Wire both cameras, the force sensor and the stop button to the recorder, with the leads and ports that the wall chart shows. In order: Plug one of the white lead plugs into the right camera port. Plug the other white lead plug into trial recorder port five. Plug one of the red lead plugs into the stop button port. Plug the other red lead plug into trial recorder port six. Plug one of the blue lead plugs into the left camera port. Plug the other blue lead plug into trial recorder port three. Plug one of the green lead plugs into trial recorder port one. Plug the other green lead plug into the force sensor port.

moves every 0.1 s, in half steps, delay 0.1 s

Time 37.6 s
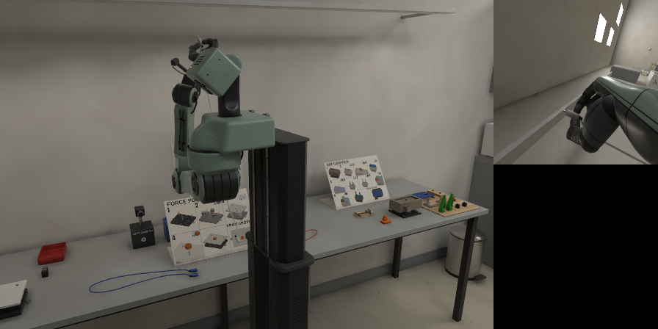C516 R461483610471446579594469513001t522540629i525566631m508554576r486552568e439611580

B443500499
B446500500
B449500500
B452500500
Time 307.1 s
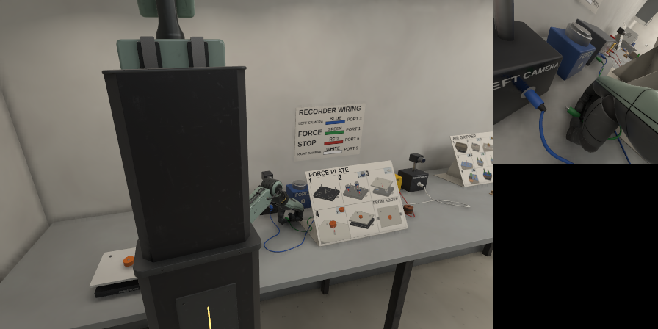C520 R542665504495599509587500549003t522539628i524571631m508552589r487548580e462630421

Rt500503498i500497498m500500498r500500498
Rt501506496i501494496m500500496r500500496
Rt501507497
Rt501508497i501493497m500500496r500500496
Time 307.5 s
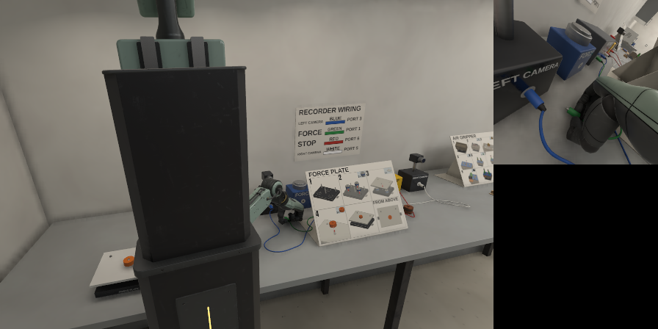C520 R542665504495599509587500549001t522540627i525569629m508552587r487548578e462630421

Rm500500496r500500497
R498504499t501507498i501493498m500500496r500500497
R498506499m500500496r500501497
Rm500500496r500501497
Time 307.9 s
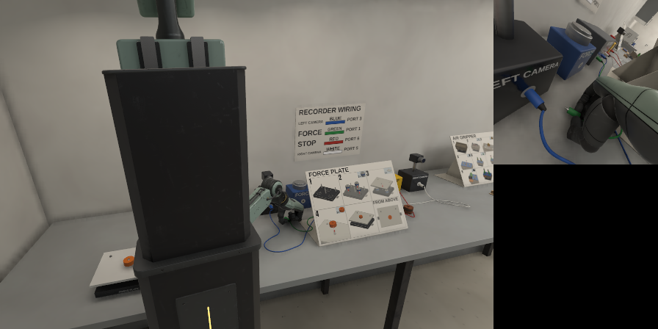C520 R542665504495599509587500549000t522541627i525569629m508552582r487548573e462630421

hold
Rm500501497r500501497
hold
R498504499
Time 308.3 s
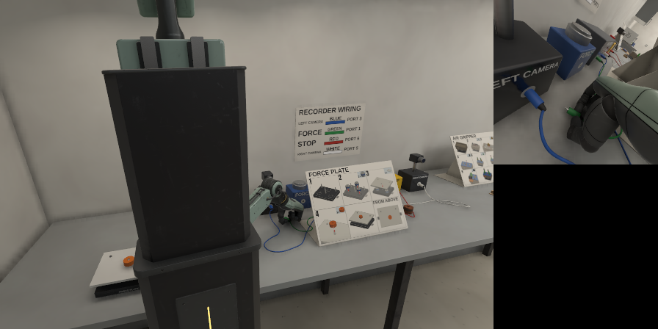C520 R542665504495599509587500549000t522541627i525569629m508553578r487550570e462630421

Rm500501499r500502498
R500506500
hold
hold
R497500500
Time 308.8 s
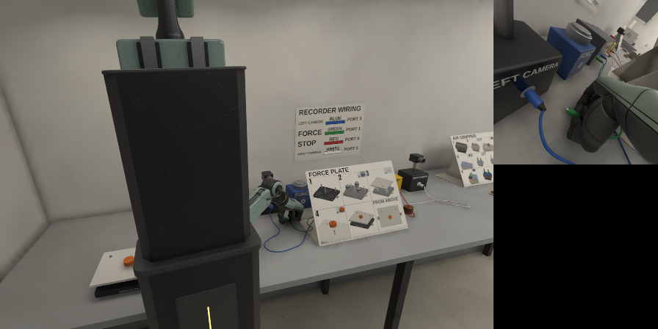C520 R542665504495599509587500549001t522541628i525569630m508554576r486552567e462630421

R497494500
R502482501500502503500
R505468504500506506500t502509497i501492497
R508458509501510508500
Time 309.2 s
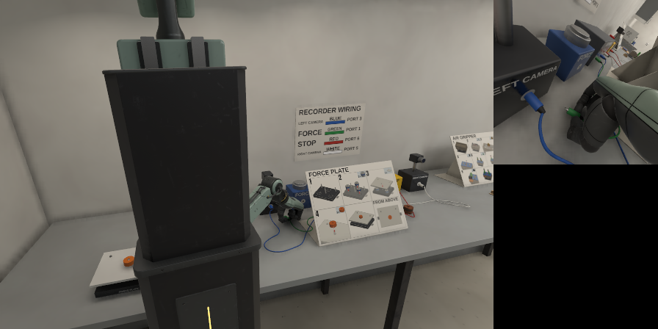C520 R542661504493599509588502547001t522541628i525569630m508554576r486552567e464630423

R511454515499516513500
R514456520498522517500
R519460524496524517500
R526468525491526513500
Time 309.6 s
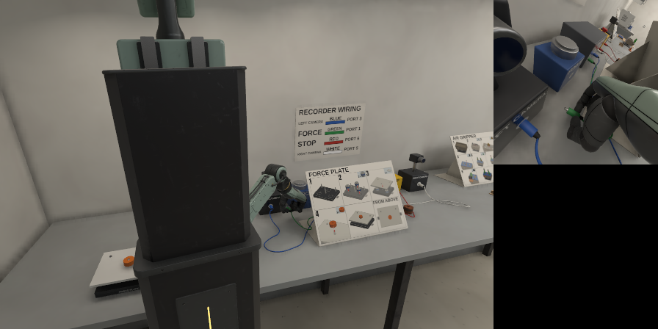C520 R544653508485598510593511535001t522541628i524569631m508554576r486552567e470629429

R536478526489526509500
R544490528490522502500
R551500526491514495500
R553510525495504488500
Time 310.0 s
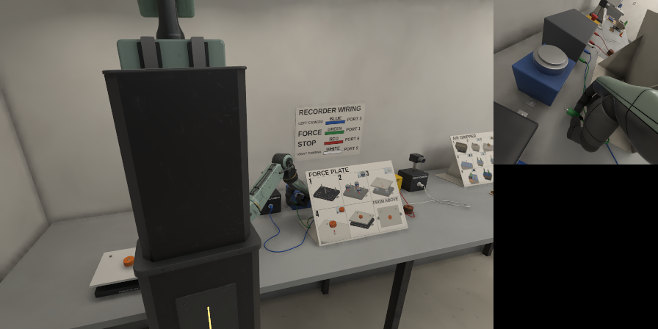C520 R553649514481598506597517517001t522541628i524569631m508554576r486552567e480624442

R551518523500498484500
R544522520505494485500
R537520516509490487500
R526516510508492488500
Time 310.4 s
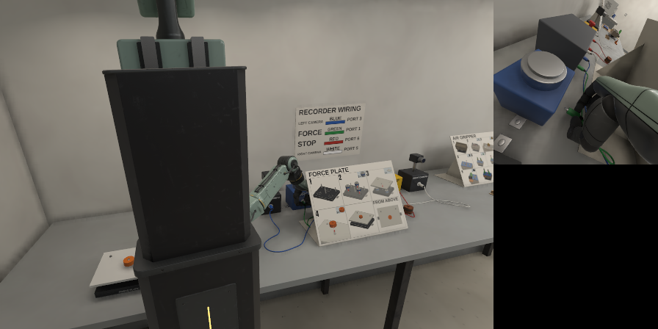C520 R564653518490599507598508519001t522541628i524569631m508554576r486552567e484621446

R515510505505494491500
R506504502505496494500
hold
hold
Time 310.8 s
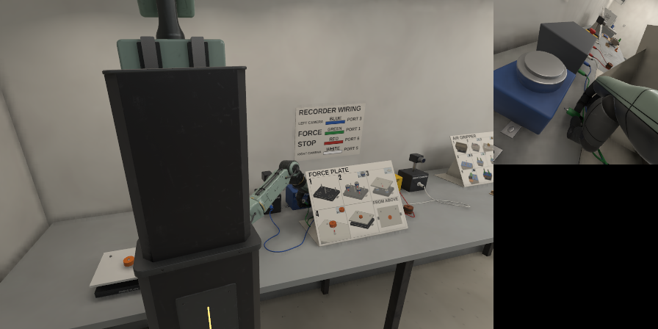C520 R567655520495599510597503523001t522541628i524569631m508554576r487552567e484622444

hold
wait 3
R499500502
R499500504
R501502508502498501500
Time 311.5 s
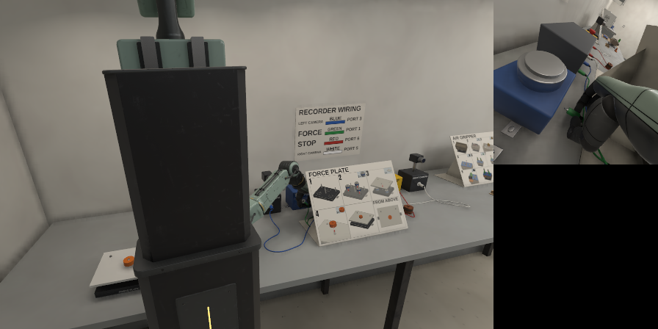C520 R567655520495599510597502523001t522541628i524569631m508554576r487552567e484622444

R499502510
R499500507503498500500
R500500506
hold
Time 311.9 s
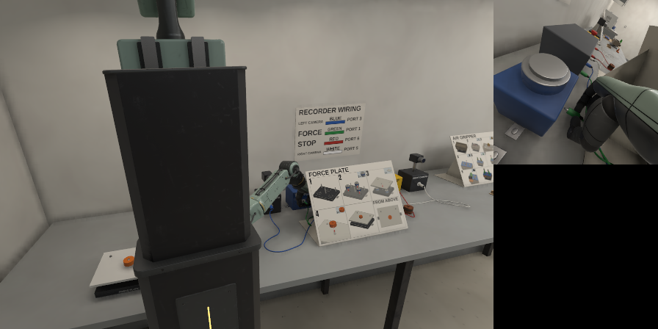C520 R567655522495599512597502524001t522541628i524569631m508554576r486552567e484622444

hold
hold
R497498503
R495498506
R496498507
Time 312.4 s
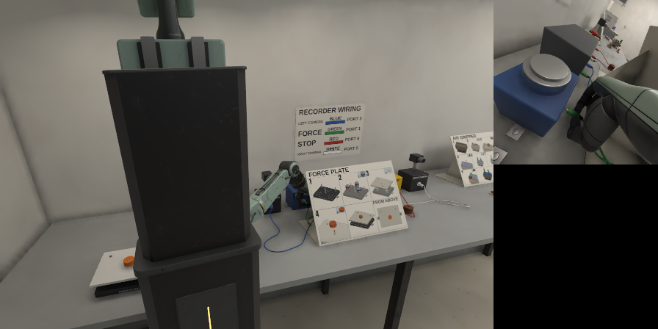C520 R567655523495599512597502524001t522541628i524569631m508554576r487552567e484622444

R498500509
R498498509
R499498507
hold
